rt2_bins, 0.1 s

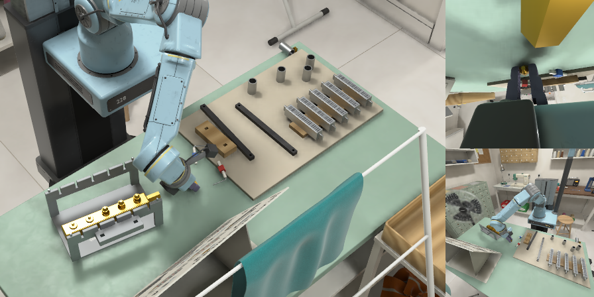R 584 -126 15, 2 50 -86, -100 3 0, 13. Camera 1408 -803 1369, -48 45 -75, 66 75 3

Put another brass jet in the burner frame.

0 129 127 129 122 128 128 255
